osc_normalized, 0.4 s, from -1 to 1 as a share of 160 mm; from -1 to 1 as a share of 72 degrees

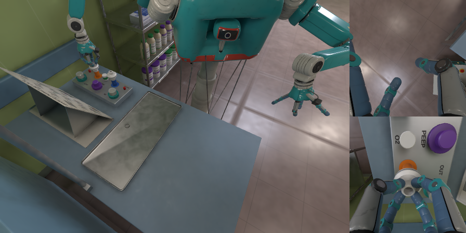R -58 -669 986, 1 0 -100, 11 -99 0, 18, tips 0 -15 123, 16 0 123, 0 16 123, -15 0 123. L 418 273 1030, 27 28 -92, 66 -75 -4, 36, tips 0 25 124, 96 0 108, 0 -24 123, -96 0 108. Base. Camera 793 -334 1578, -58 10 -81, 13 99 3

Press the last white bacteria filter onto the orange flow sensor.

[0.004, 0.001, 0.002, 0.000, 0.000, 0.000, 0.45, 0.000, -0.073, 0.003, 0.063, 0.000, 0.004, 0.000, 0.045, 0.002, -0.057, 0.000, 0.005, 0.000, 0.000, 0.000, 0.000, 0.000, 0.000, 0.43, 0.000, 0.000, 0.000, 0.000, 0.000, 0.000, 0.000, 0.000, 0.000, 0.000, 0.000, 0.000, 0.000, 0.000, 0.000]
